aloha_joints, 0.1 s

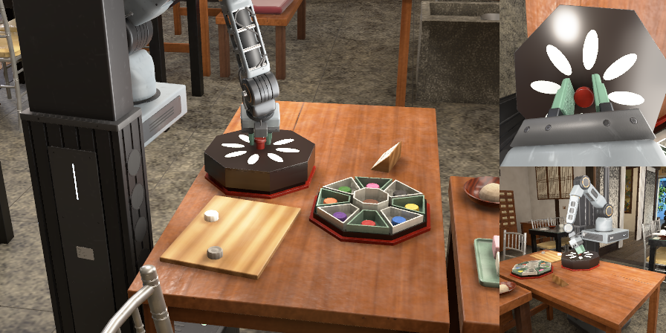R joints 93 42 122 46 39 24, 129 -329 101, 46 18 -87, 37 -93 0, 31. Torso joints 545. Base. Camera -1519 -919 834, 85 32 -42, 34 -94 -2
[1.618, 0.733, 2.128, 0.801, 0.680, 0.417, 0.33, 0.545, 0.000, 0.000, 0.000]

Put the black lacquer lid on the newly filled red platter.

[1.618, 0.749, 2.123, 0.810, 0.671, 0.404, 0.21, 0.545, 0.000, 0.000, -0.001]
